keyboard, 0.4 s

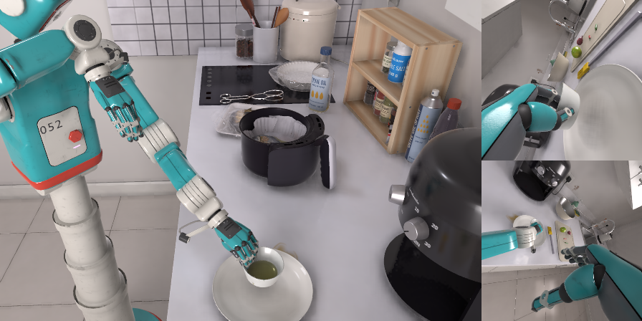R -204 375 615, 0 100 0, 74 0 -68, 63, tips 10 -8 81, 14 69 82, 3 70 83, -8 70 80, -19 69 68. L 8 623 515, 40 90 -18, -58 40 71, 0, tips 13 -29 81, 14 -39 83, 3 -33 83, -8 -32 79, -18 -36 72. Camera 696, 0 59 81, 100 0 0

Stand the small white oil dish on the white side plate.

L> a2 f6 s2 middle 0 2 -2
